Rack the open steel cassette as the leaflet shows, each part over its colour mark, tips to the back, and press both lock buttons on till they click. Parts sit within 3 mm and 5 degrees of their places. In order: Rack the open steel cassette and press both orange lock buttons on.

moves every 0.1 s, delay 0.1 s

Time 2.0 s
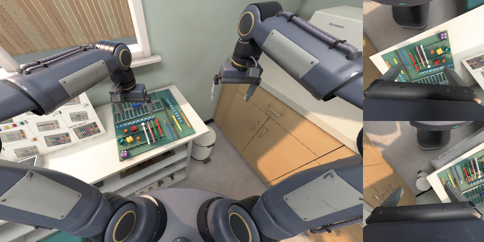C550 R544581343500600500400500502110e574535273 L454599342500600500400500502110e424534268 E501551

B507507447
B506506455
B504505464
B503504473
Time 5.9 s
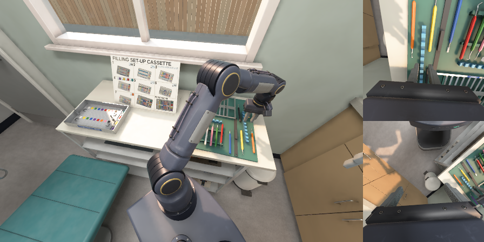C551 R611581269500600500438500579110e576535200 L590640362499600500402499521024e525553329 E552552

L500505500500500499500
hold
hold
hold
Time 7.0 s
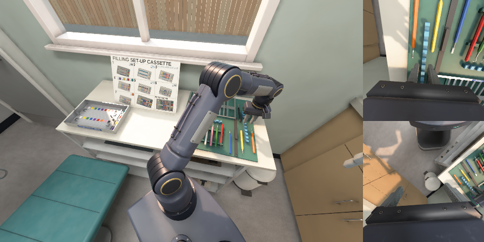C551 R611581269500600500438500579110e576535200 L591643362500600500402500520024e526554330 E552552

L499512501
L499517500
L499519500
L499516500
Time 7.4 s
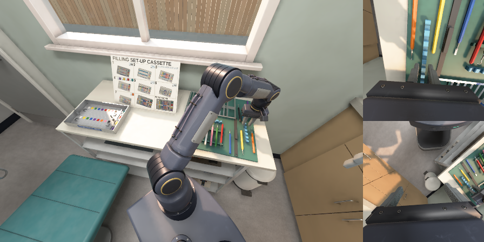C551 R611581269500600500438500579110e576535200 L591649362500600500402500520024e527556331 E552552

L499509500500500500483
L499504499
L499501499
hold
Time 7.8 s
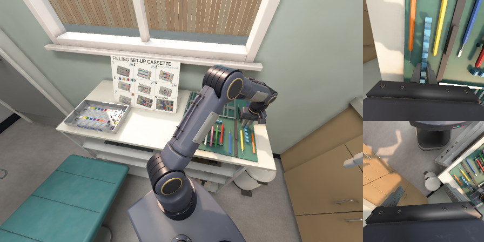C551 R611581269500600500438500579110e576535200 L591653362500600500402500520012e529557332 E552552

hold
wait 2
L499491499
L498479500
L491464500501498500500
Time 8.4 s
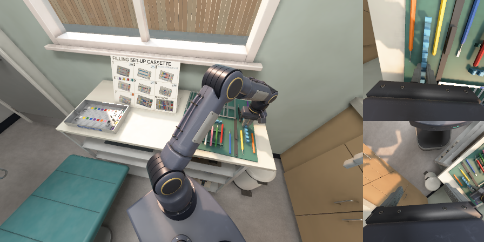C551 R611581269500600500438500579110e576535200 L591650362500600500402500520012e528557331 E552552

L480457500500495500500
L461468501500492500500
L443483502500489500500
L436494502500488500500
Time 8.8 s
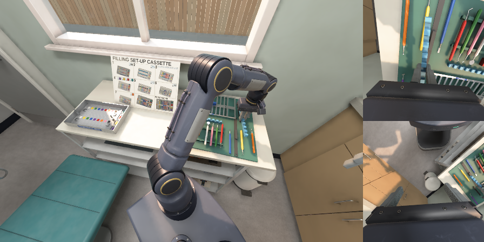C551 R611581269500600500438500579110e576535200 L578636363500600501401500511012e517548328 E552552

L435498502500487500500
L434499502499487501500
L435499502499487501500
L435499502500487501500
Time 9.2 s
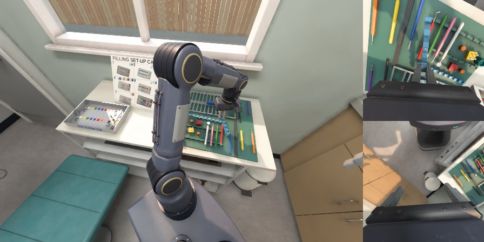C551 R611581269500600500438500579110e576535200 L550635364500600500400500491012e497539324 E552552

L435499502500487500500
L435499502500487500500
L435499502500487501500
L437499502500488501500
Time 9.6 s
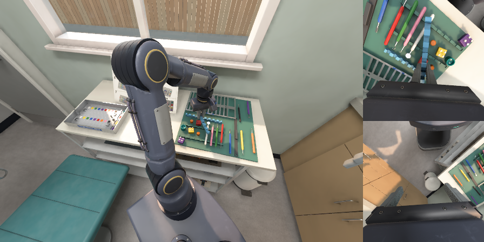C551 R612581269500600500438500579110e576535200 L522635365501600500404501471012e479535317 E552552

L436499502500487501500
L436498502500487500500
L436498502500488500500
L434499501500487501500
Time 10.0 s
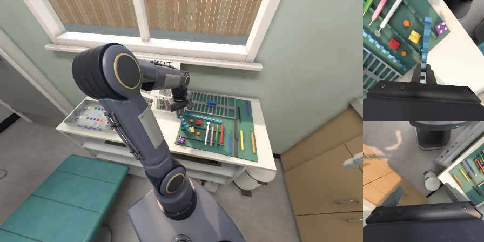C551 R612581269500600500438500579110e576535200 L494635367501600500411501454012e466535308 E552552

L435499502500487501500
L435499502500487501500
L435499502500487501500
L435499502500487500500
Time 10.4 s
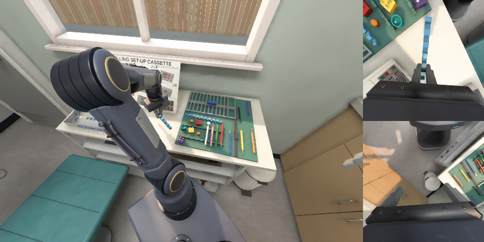C551 R612581269500600500438500579110e576535201 L465635368500600500422500437012e461534302 E552552

L436499503500487500500
L435499503500487501500
L435499502500487501500
L436499502501488501500
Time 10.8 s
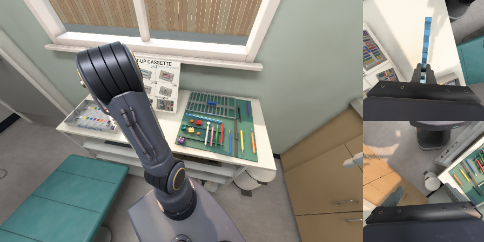C551 R612581269500600500438500579110e576535200 L437634369501600499436500423012e467535308 E552552

L435499502501488501500
L436499502500487501500
L436499502500487500500
L436499502501488500500
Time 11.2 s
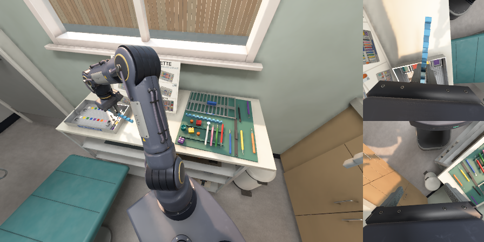C551 R612581269500600500438500579110e576535200 L409634370500600499453499412012e472544331 E552552

L436499501501487501500
L436499501500487501500
L436501501500487501500
L446510500501489500500
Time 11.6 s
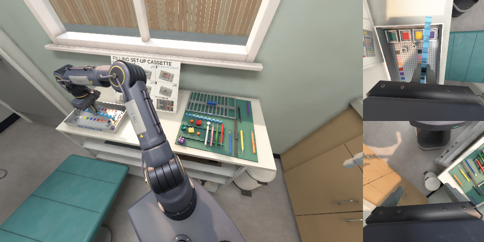C551 R612581269500600500438500579110e577535200 L380634372500600499470499405012e456561346 E552552

L457520500501491500500
L476527500501495501500
L493528500
L501522500
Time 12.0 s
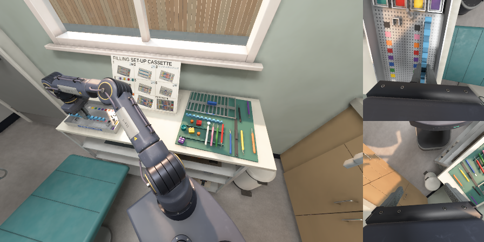C551 R612581269500600500438500579110e577535200 L365644372501600500480500402012e439577347 E552552

L502512500
L501505499
hold
hold
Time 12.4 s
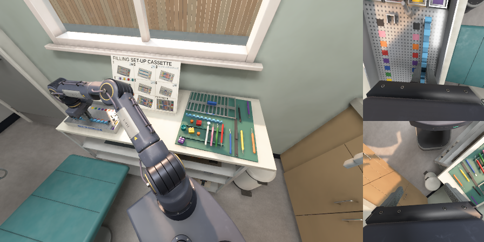C551 R612581269500600500438500579110e577535200 L366650372500600500480500402012e439579348 E552552

hold
hold
hold
L501499500
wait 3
L499502499500499500500
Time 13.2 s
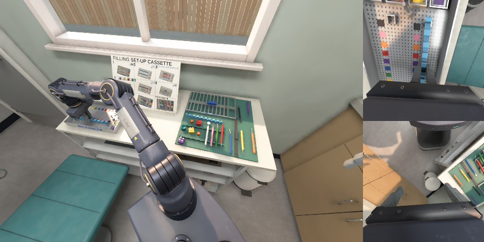C551 R612581269500600500438500579110e577535200 L366650372500600500480500402012e439579348 E552552

L499505500500498500500
L500505500
L500503499
L500502498500501500500
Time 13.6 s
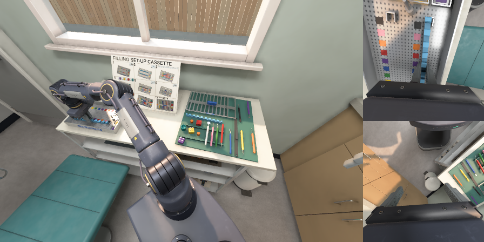C551 R612581269500600500438500579110e577535200 L366652372500600500482500402012e439580348 E552552

L500501497500502500500
L501501497
L503502498
L504501500500501500500
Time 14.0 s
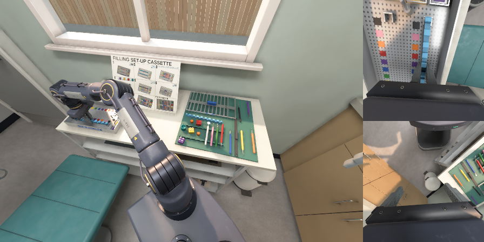C551 R612581269500600500438500579110e577535200 L366652372499600500481500402012e439580348 E552552

L502501501
L501501500500501499500
hold
L500501499
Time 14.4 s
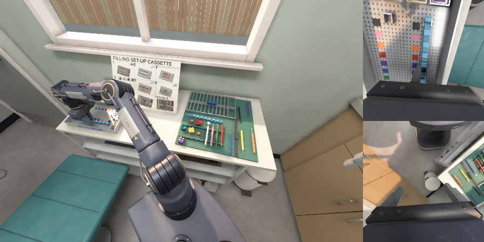C551 R612581269500600500438500579110e577535200 L366653372500600500480500402012e440580349 E552552

L499503499500500500500
hold
hold
hold
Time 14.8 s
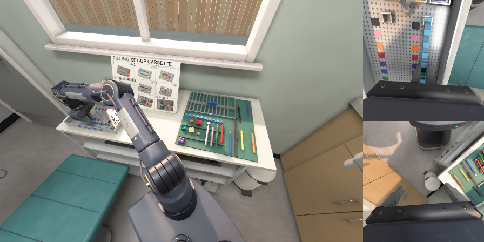C551 R612581269500600500438500579110e577535200 L366654372500600500480500402012e439581349 E552552

L500500500501500501510
L500500500501500501508
hold
hold
L500497499
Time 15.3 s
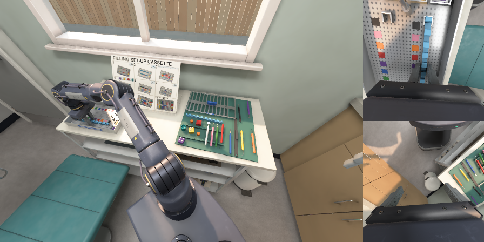C551 R612581269500600500438500579110e577535200 L366654372500600500480500402020e439581349 E552552

L500488498
L501478498
L505462499
L514451500
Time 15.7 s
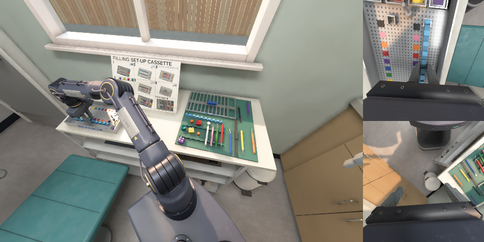C551 R612581269500600500438500579110e577535200 L366647372500600500480500402020e440578348 E552552

L535462501e533467500
L555480501500501500504
L564493501
L566498500
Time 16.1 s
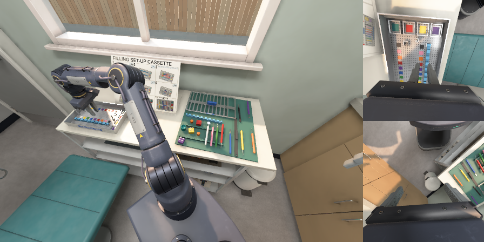C551 R612581269500600500438500579110e577535200 L384634373499600501479501402020e454564346 E552552

L567500500499501499500
L567500500
L567500500
L565500500500501500500
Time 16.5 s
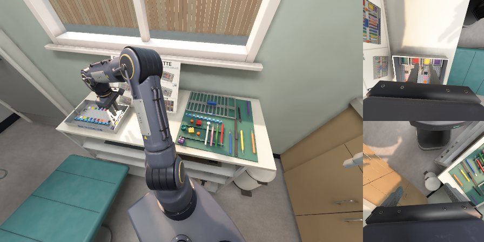C551 R612581269500600500438500579110e576535200 L413634373499600500478500402024e472547336 E552552

L565500500
L565500500499501499500e486482455
L566500501499501499500e475489459
L565499501500501499500
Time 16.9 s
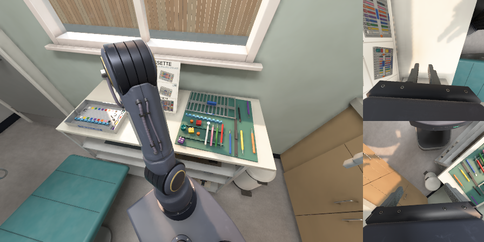C551 R612581269500600500438500579110e576535201 L441634374500600500477500403024e473536316 E552552

L566499501500501500500
L566500501500501500500
L567500501
L566499501500501499500
